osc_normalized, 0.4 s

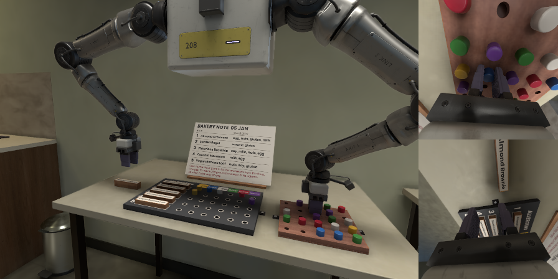R -30 -404 117, 0 0 -100, -100 -4 0, 39. L -106 320 17, 0 0 -100, 100 3 0, 19. Camera 698 223 372, -92 -34 -16, -35 94 2

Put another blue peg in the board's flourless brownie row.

[0.001, -0.003, 0.000, 0.000, 0.000, 0.000, 0.16, 0.017, -0.103, 0.217, 0.000, 0.000, 0.000, 0.79]
